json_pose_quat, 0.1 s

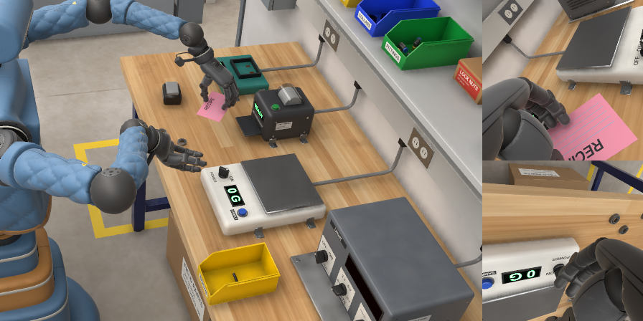R 530 -226 176, 92 -30 -24, 1 65 -76, 34, tips 17 21 123, 26 72 125, 6 72 124, -15 73 121. L 675 64 150, 0 0 -100, -77 64 0, 51, tips 17 -14 123, 26 -77 124, 6 -87 125, -15 -79 121. Camera 86 -1420 1346, 32 67 -67, 94 -33 12
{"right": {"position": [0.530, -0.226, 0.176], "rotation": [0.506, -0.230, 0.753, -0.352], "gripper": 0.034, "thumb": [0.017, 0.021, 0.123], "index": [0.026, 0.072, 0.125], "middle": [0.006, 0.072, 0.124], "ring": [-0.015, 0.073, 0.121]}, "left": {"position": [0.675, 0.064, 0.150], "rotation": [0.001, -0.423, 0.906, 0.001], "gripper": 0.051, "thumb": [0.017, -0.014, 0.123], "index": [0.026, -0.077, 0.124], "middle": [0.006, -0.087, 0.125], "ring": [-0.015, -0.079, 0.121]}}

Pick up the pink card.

{"right": {"position": [0.535, -0.198, 0.170], "rotation": [0.531, -0.351, 0.677, -0.369], "thumb": [0.017, 0.022, 0.123], "index": [0.026, 0.071, 0.125], "middle": [0.006, 0.072, 0.125]}, "left": {"position": [0.666, 0.035, 0.150], "rotation": [0.001, -0.339, 0.941, -0.005], "gripper": 0.036, "thumb": [0.018, -0.023, 0.122], "index": [0.027, -0.077, 0.124], "middle": [0.006, -0.079, 0.124], "ring": [-0.016, -0.080, 0.121]}}
